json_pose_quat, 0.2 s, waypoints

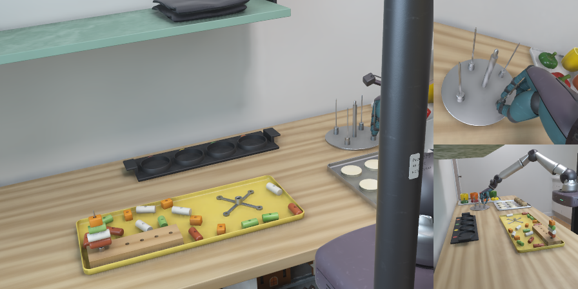R 671 -305 859, 13 23 -96, 92 -38 4, 2, tips 15 35 124, 16 59 125, 6 45 65, -10 42 57, -22 41 52. Base. Camera -553 526 1498, 87 -26 -41, -32 -94 -9
{"arm": {"position": [0.671, -0.305, 0.859], "rotation": [0.059, -0.822, -0.554, -0.121], "gripper": 0.002, "thumb": [0.015, 0.035, 0.124], "index": [0.016, 0.059, 0.125], "middle": [0.006, 0.045, 0.065], "ring": [-0.010, 0.042, 0.057], "little": [-0.022, 0.041, 0.052]}, "base": [0.000, 0.000, 0.000]}

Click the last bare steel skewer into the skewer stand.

{"arm": {"position": [0.671, -0.305, 0.856], "rotation": [0.060, -0.822, -0.554, -0.118], "gripper": 0.004, "thumb": [0.015, 0.033, 0.124], "index": [0.016, 0.061, 0.126], "ring": [-0.010, 0.041, 0.058], "little": [-0.021, 0.041, 0.052]}}
